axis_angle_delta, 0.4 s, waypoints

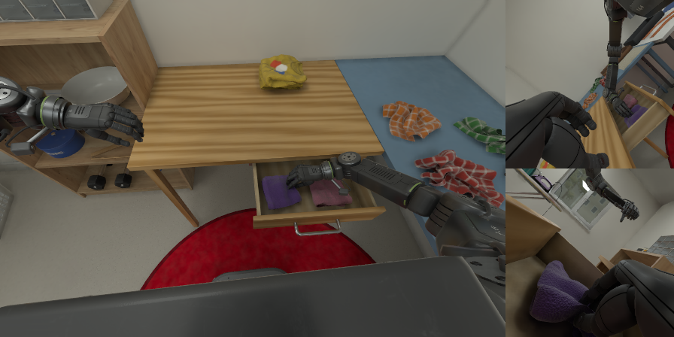R 430 -176 710, 1 54 -84, 2 84 54, 6, tips 13 27 105, 18 45 106, 3 46 105, -11 39 102, -23 40 92. L 451 245 982, 8 -43 -90, 5 90 -43, 31, tips 13 -18 104, 18 -61 105, 3 -61 105, -11 -61 102, -23 -63 91. Base. Head -6 57. Camera 122 -7 1331, 54 -5 -84, -10 -100 0

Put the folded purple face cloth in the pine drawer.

right position: -0.1 0.3 1.4; rotation: -0.99 0.12 -0.04 1.8; gripper: 0.0; thumb: 0.0 0.4 -0.1; index: 0.0 -0.3 -0.1; middle: 0.0 -0.1 0.0; ring: 0.0 -0.1 0.0; little: 0.0 0.0 0.0
left position: 0.0 0.0 0.0; gripper: 3.0; thumb: 0.0 0.0 0.0; index: 0.0 0.0 0.0; middle: 0.0 0.0 0.0; ring: 0.0 0.1 0.0; little: 0.0 0.0 0.0
base: 0.0 0.0 0.0
head: 0.0 -0.1
